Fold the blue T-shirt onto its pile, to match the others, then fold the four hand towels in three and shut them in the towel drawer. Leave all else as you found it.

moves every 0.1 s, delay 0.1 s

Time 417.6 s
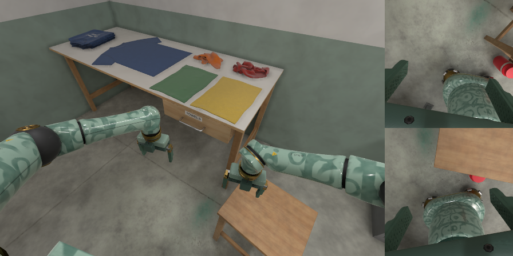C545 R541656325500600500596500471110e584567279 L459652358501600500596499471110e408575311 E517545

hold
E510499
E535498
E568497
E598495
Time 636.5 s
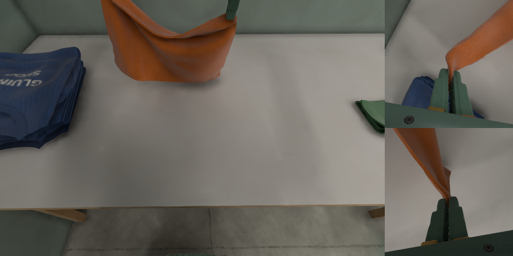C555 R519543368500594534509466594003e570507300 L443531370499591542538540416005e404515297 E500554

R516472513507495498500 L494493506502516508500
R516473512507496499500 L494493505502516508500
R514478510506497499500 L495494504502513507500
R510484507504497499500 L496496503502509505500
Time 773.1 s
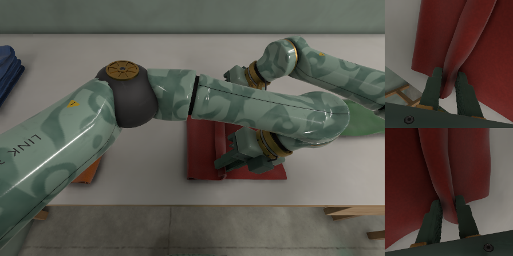C555 R516600349443581516418445489020e600554291 L513600293444583500583556500021e472544297 E500554

hold
hold
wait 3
L500500499500500500503
hold
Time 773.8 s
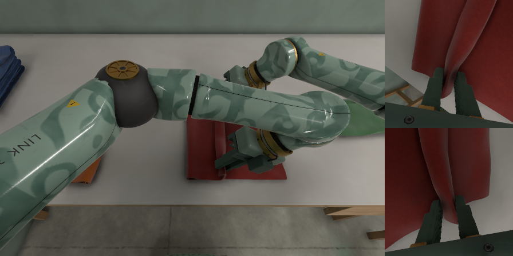C555 R516600349443581516418445489020e600554291 L513600293444583500583556500018e472544296 E500554

hold
L500499500500500500497
hold
hold
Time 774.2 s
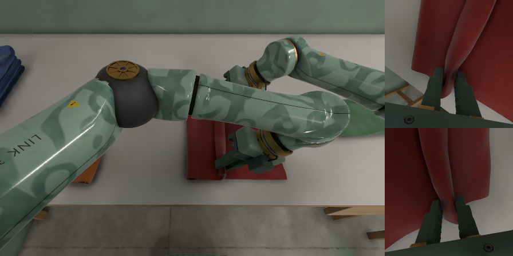C555 R516600349443581516418445489020e600554291 L513600293444583499583556500018e472544296 E500554

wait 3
L500500499500500500503
hold
hold
L499499499501500500497
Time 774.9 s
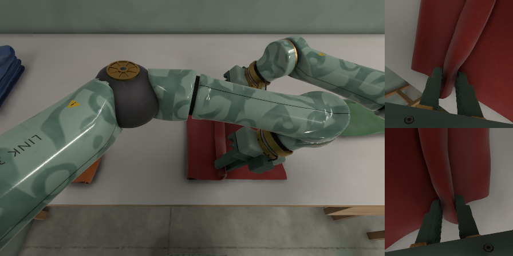C555 R516600349443581516418445489020e600554291 L513600293444583499583556500021e472544296 E500554

hold
L500499500500500500509
hold
hold
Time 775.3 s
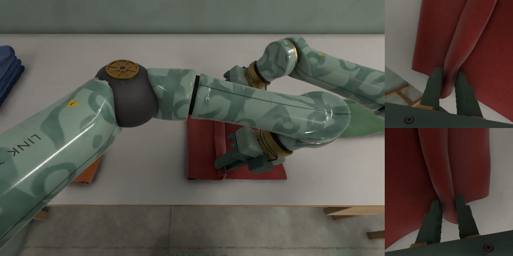C555 R516600349443581516418445489020e600554291 L513600293444583500583556500020e472543297 E500554

L500500499
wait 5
R503499499500501497500 L503500499500500497500
R506500499500501493500 L506500499500500493500
R510500499501502489500 L510500500500500489500e491508504
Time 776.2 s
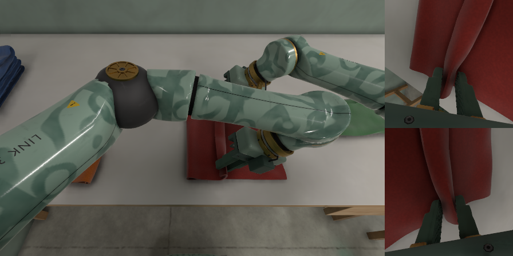C555 R517600349446583516416447490020e600554291 L514600293446584500584554500020e472544297 E500554

R514499500501503487500 L513500500500500487500e489509504
R516498500500503486500 L515499500500500485500e489509504
R517498500500503485500 L516498500500500485500e489509504
R517497500500503485500 L518497500501500485500e491509503
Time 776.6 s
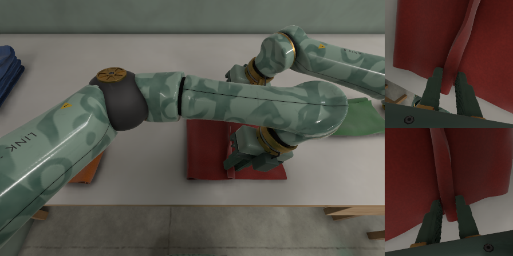C555 R523600349463591519407464493020e599548293 L520600293464593499593536500020e468548298 E500554

R519496499500503485500 L518496500501500485500e493508502
R516495499500502488500 L515496499500500488500e494505501
R511495499500501491500 L511496499500500491500e496503501
R506498500499501495500 L506498500
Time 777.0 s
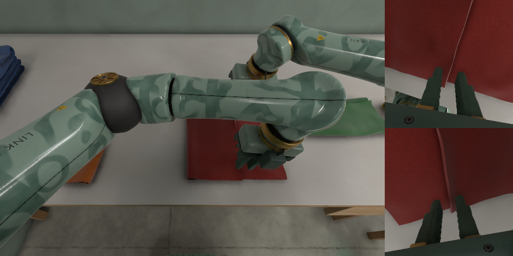C555 R530598349482596520402482496020e598541295 L527599293482598500598518500020e465550299 E500554

L502499500
hold
hold
hold
hold
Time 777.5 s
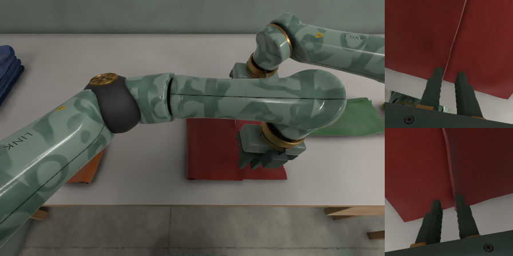C555 R531598349485597519401485497020e597539295 L528598293485599500599515500020e464551299 E500554

hold
L499500499
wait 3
R505493499500501496521 L506493500500500495521e497496502
R509487499500502492500 L513487501500500491500e497492503
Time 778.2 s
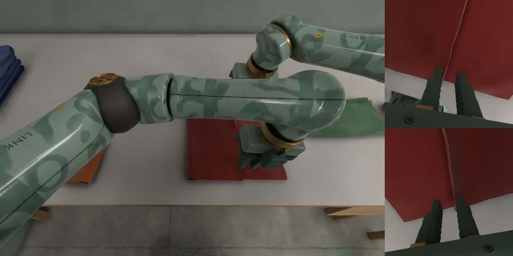C555 R531598349485597519401485497020e597539295 L528598293485599500599515500020e464551299 E500554

R511484499501502490500 L516485501500500490500e499496501
R511486499500501490500 L515486500500500491500
R507491500500501494500 L510491500500500494500
hold
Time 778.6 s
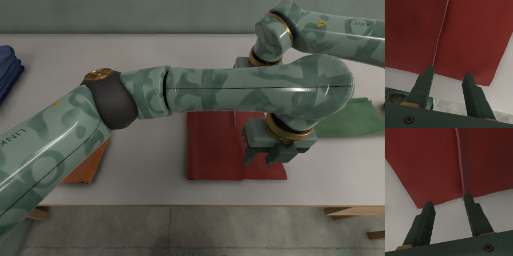C555 R535592349498598520400498499041e595533296 L534593294498600500600502500041e463549300 E500554

hold
hold
hold
B500492500
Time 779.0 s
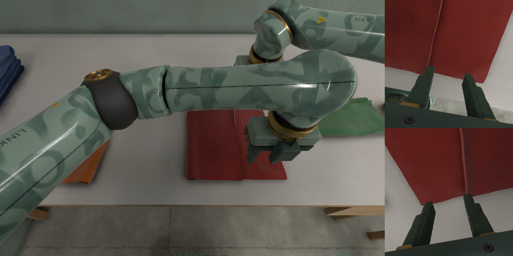C555 R536592349500598520400500500041e595532296 L535592294500600500600500500041e463549300 E500554

B501481499
R503500499500500500500 B502475499
B501478499
B500488500
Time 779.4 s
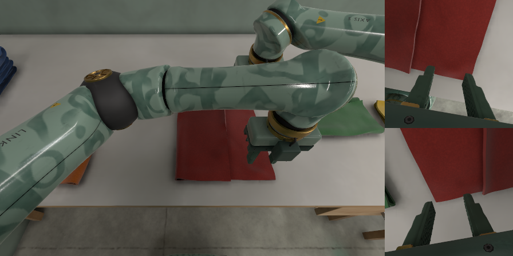C555 R536592349500598520400500500041e593532296 L534592294500600500600500500041e461549299 E500554

hold
hold
hold
hold
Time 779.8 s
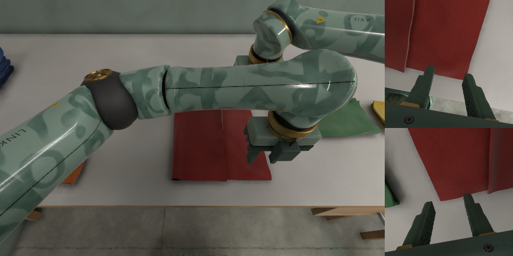C555 R536592349500598520400500500041e595532296 L535592294500600500600500500041e464549300 E500554

hold
hold
hold
hold
R500502499 L502503499
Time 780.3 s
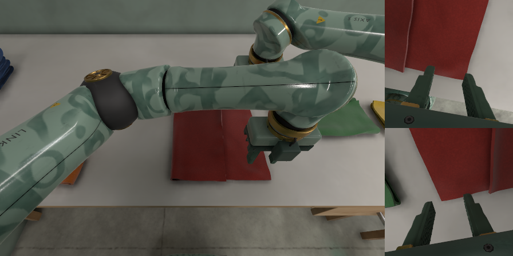C555 R536592349500598520400500500041e595532296 L535592294500600500600500500041e463549300 E500554

R501506499 L504506499
R503510499 L508510499
R503512499 L509513499
R502514500 L508514499
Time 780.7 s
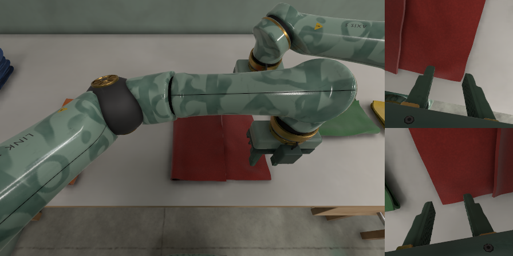C555 R537595348500598520400500500041e595533296 L537596294500600500600500500041e465551299 E500554

R501515500 L505515499
R500515499 L502516499
R500514499 L500516499
R500512499 L500513500
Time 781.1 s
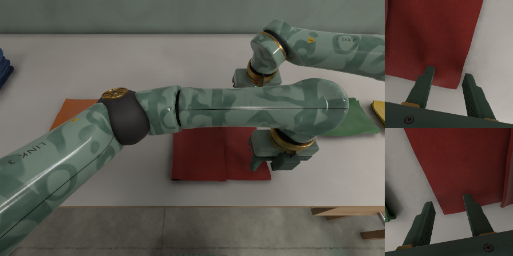C555 R537602348500598520400500500041e595537296 L539602293500600500600500500041e467556296 E500554

R500509500 L500509500e500511496
L500505499e500507497
R500502499 Le500504499
hold
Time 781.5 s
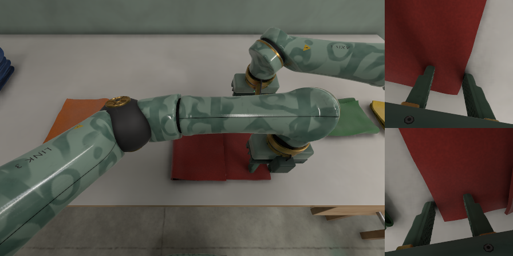C555 R537605349500598520400500500041e595539296 L539605294500600500600500500041e467559296 E500554

hold
R500502499500500500493 L500503499500500500493
hold
R500502499499500499493
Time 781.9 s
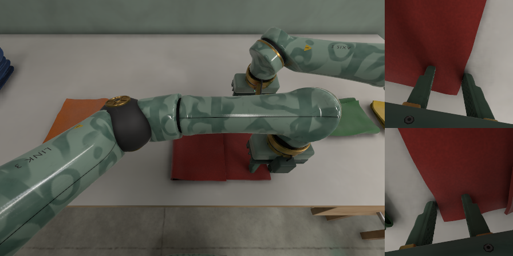C555 R537604349499598521400499500034e596539296 L539605294500600500600500500034e467559296 E500554

L500503500500500500493
R501502500500500499493
L500503500500500500493
R501503500500500500493
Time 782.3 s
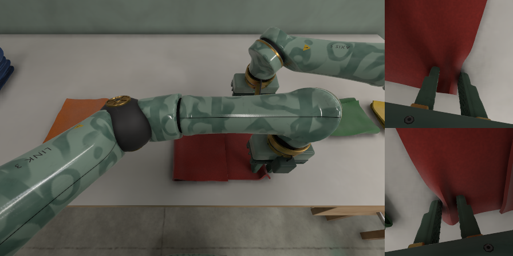C555 R537604349500598520400500500023e595539297 L539605294500600501600500500021e467559296 E500554

L500503500500500500493
R501502499500500500494
L500503500499500500494
R502503499499500499496
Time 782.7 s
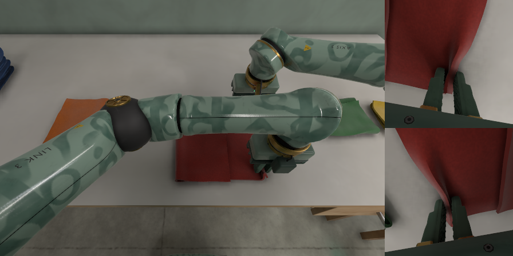C555 R537604349499598521400499500010e596539296 L539605294500600500600500500009e467559296 E500554

L499503500500500500497
R501502500500500499497
L499503500500500500497
hold
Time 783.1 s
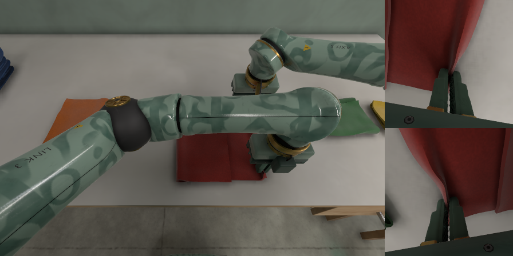C555 R537604349500598521400500500004e595539296 L539605294500600500600500500005e467559296 E500554

hold
R499497500499500498500 L498496500500500499500
R498490500499501496500 L496488500500500497500
R495482500500501494500 L494478500500499494500
R492475499501501493500 L491471499500500492500
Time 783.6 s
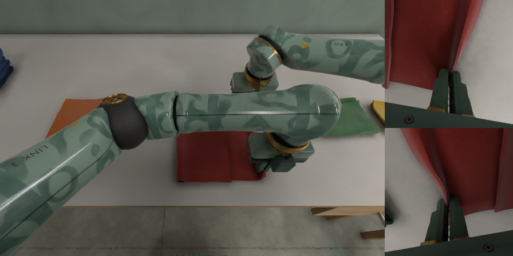C555 R537603348503598520400502500004e594537297 L538603293502600500600498500005e465558296 E500554

R487475499500502491500 L487471499500500491500
R483478499500502490500 L482475499500500491500e471500509
R479483500500502490500 L476481500500500491500
R476487499500502490500 L473486500499500490500
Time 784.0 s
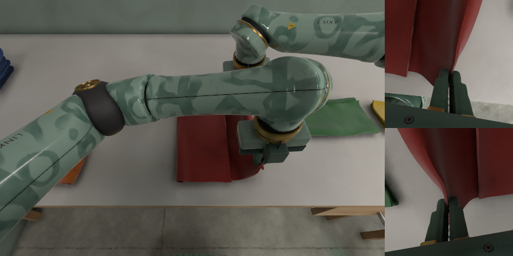C555 R531593348515597520401514503004e585529301 L533591293515599501599485500004e455556301 E500554

R474492499500502490500 L471491499499500490500
R473495500500502490500 L470495499500500491500e459518498
R473499500500502490500 L470500499500500491500e459523493
R473503499500502490500 L470505500500500491500e458527488
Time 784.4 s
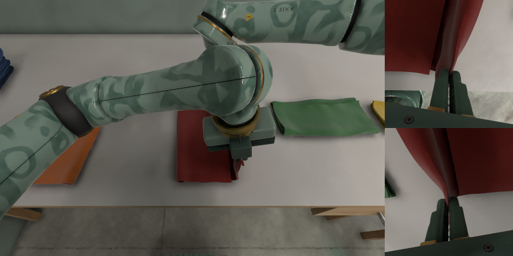C555 R521589348529594519404528506004e567524305 L521587293529596501596471500004e438561302 E500554

R474507499500502490500 L470510499500500490500e458532482
R475510499501502490500 L472514499500500490500e460535476
R479514499501501489500 L477518499499500489500e464538469
R483516499500501489500 L481520499500500489500e469539464
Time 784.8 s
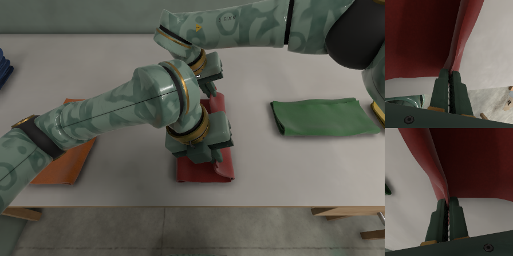C555 R510592348543588518410542509004e547525306 L508590293543590501590457500004e420574295 E500554

R488515499500502491500 L487519500500500491500e477533466
R493511500501502493500 L492515500500500493500
R497506500 L497509499
hold
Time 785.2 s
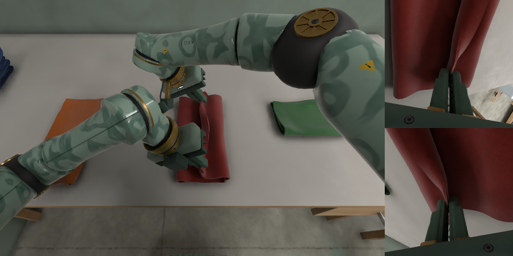C555 R504598348556581516417555511004e531532303 L502599293556583500583444500004e409588280 E500554

L501500499500500499500
hold
R500500499500500499500
hold
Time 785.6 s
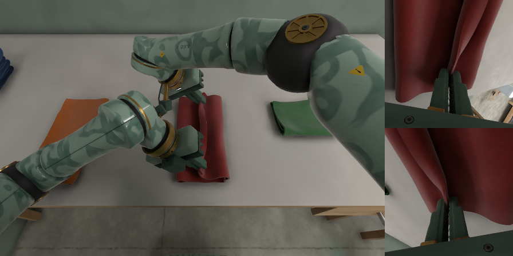C555 R504599348556581517417555511004e531532303 L502599293556583500583444500004e409589279 E500554

hold
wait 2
R501499499
R502499500 L502499499
hold
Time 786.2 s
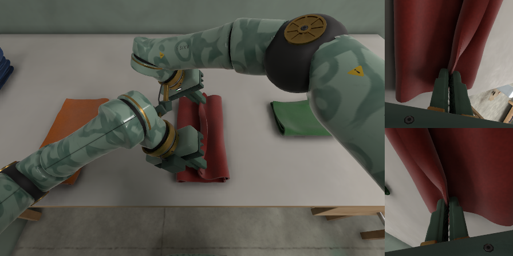C555 R504599348556581517417555511004e531532303 L502599293556583500583444500004e409588280 E500554

hold
hold
hold
Le491486508
Le483472517
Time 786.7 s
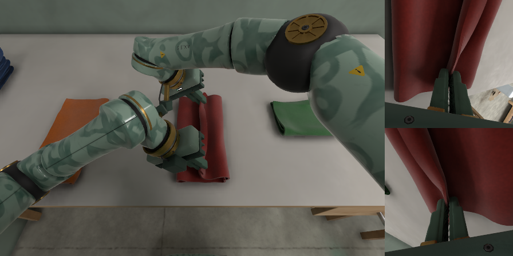C555 R504599349556581517417555511004e531532303 L502599293556583500583444500004e409588280 E500554

L500499500e481465519
L500499500e484464518
Le486462517
Le489461516
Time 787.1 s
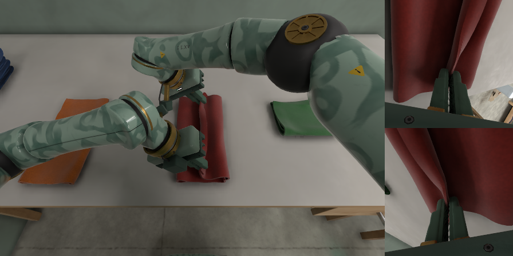C555 R504599349556581517417555511004e531532303 L503599293556583500583444500004e403575287 E500554

L500499500500500499500e491461514
Le494461512
Le497461511
hold
